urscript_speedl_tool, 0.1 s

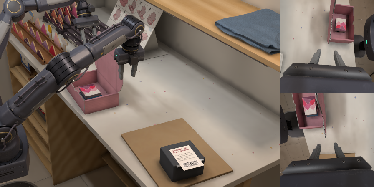R -36 849 1546, -9 99 13, 89 2 46, 44. L -219 874 1900, 21 87 -45, -89 -3 -46, 44. Base. Camera 1043, 1 52 86, 100 -2 0

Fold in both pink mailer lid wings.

speedl(in_tool([0.108, -0.012, 0.019, -0.04, 0.03, 0.00]), a=5) # right
rq_move(161) # right
speedl(in_tool([0.096, 0.011, 0.052, 0.03, 0.02, 0.06]), a=5) # left
rq_move(162) # left
set_base([0.000, 0.000, 0.00])
